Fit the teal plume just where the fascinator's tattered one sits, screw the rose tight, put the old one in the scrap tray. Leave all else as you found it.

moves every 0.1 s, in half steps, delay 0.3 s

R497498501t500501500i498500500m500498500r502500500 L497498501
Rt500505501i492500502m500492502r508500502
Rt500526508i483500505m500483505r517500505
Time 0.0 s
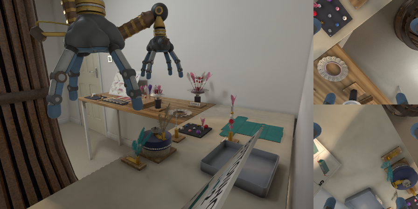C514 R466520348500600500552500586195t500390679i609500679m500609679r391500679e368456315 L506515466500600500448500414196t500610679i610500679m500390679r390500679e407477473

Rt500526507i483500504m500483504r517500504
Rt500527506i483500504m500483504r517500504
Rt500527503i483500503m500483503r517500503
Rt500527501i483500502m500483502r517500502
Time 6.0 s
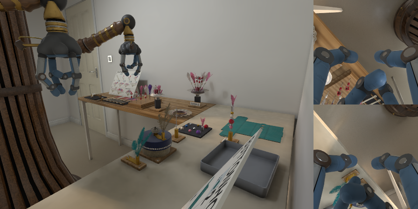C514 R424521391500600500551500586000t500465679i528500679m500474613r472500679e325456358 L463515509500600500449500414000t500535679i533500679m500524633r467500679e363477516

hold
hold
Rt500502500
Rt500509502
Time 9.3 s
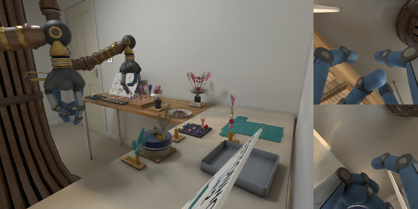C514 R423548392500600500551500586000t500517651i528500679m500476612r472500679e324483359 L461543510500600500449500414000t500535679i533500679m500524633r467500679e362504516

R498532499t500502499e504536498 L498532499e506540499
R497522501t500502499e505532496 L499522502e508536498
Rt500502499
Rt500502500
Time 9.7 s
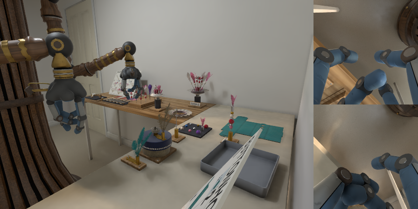C514 R423557392500600500551500586000t500517653i528500679m500476612r472500679e324492359 L461552510500600500449500414000t500535679i533500679m500524633r467500679e362512516

Rt500503498
Rt500504495 L496502500
hold
Rt500504494 L498500499500502500500
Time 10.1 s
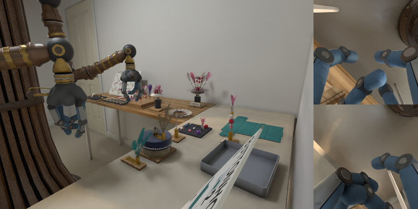C514 R423560392500600500551500586000t500515655i528500679m500476613r472500679e324496358 L462554510500600500449500414000t500535679i533500679m500524633r467500679e363517516

R507502500504506493500 L498498499500532500500
R518506502507512485500 L498498499500572500500
R523508505509514482500 L497498501500590500500
R526508507513516480500 L497498501500592500500
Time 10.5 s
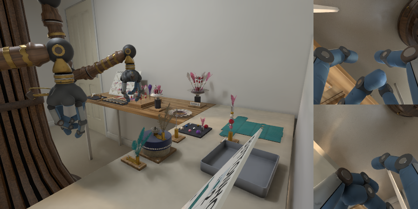C514 R423560393500600500551500586000t500517653i528500679m500476612r472500679e324496358 L461555510500600500448500414000t500535679i533500679m500524633r467500679e363517516

R529508507512518477500t500502498 L497500501500592500500
R531510508512518477500t500502499 L497500501500594500500
R529510507512518477500 L499498497500592500500
R532510506512520477500t500502499 L509494470500570500500
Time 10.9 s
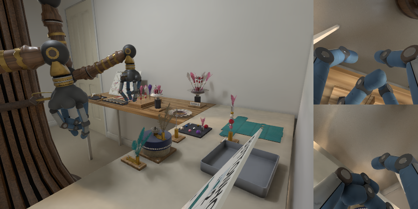C514 R428562394512599507559487579000t500517652i528500679m500476612r472500679e319500362 L461555510500600500408500461000t500535679i533500679m500524633r467500679e363517516

R533510507513520475500t500502500 L518492438500548500500
R533512507513520473500t500502500 L527490417500538500500
R533512507513520473500t500503498 L529488409500536500500
R534512510514522474500t500504495 L529488407500536500500
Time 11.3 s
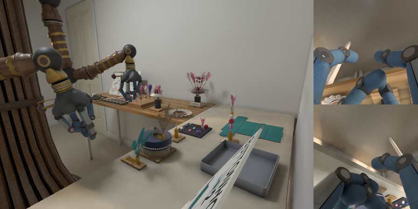C514 R436564395530594513566469568000t500516653i528500679m500476612r472500679e313505368 L462554507500600500403500525000t500535679i533500679m500524633r467500679e364517516

R534512510514522474500 L529488407498536499500
R534510510513522473500t500504495 L529488407498536499500
R532510509513522473500t500503496 L530488408498536499500
R534512510513520473500 L530488408498536499500
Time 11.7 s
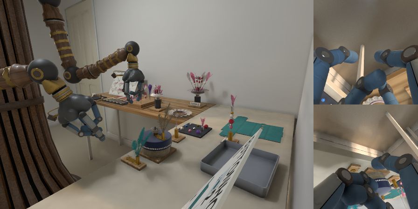C514 R446567397550585517568450553000t500516655i528500679m500476612r472500679e306511379 L469552488499600501415499553000t500535679i533500679m500524633r467500679e373515511

R535512508514520474500 L529488407498536499500
R534512510513522475500 L527488408498536499500
R533514511513522475500t500503498 L529488407498536499500
R533514511513522473500t500502499 L530486408498536499500
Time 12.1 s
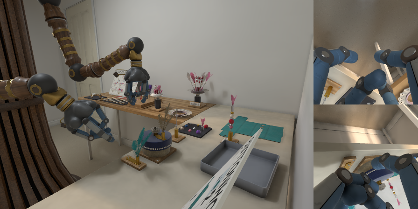C514 R455569399568572516564432536000t500517652i528500679m500476612r472500679e302515392 L476550467499600500433499574000t500535679i533500679m500524633r467500679e385511504

R534512510513522473500 L529486407498536499500
R531510510513520475500t500502499 L527488408498536499500
R530510509512518477500t500502499 L528490411498536499500
R523508508510516480500t500502500 L527494417498536499500
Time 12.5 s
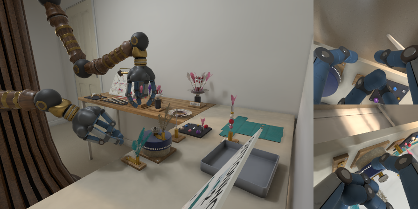C514 R464571401582556510554418518000t500517653i528500679m500476612r472500679e302516399 L483548446499600501457499590000t500535679i533500679m500524633r467500679e397505496

R516504508507512485500t500503498 L524500421497534498500
R508502505504506490500t500504495 L523508422497534498500
L524514425498536499500
Rt500504494 L520518435498536499500
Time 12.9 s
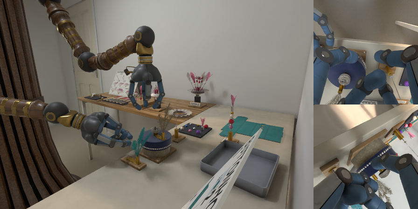C514 R471574402591541502541409503000t500515655i528500679m500476612r472500679e306516401 L490546426499600501484499599000t500535679i533500679m500524633r467500679e409496486

R497498501 L515516446498534496500
L508510469497524498500
L501502491
Rt500502498
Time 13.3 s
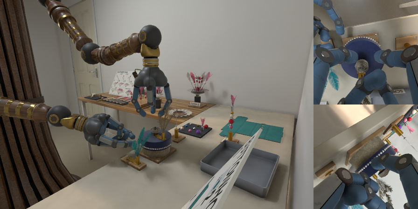C514 R473574402593537501537407500000t500517652i528500679m500476612r472500679e307515402 L496550409499600501512499599000t500535679i533500679m500524633r467500679e417486477

hold
Rt500502499
hold
R503498499t500502499 L501506498
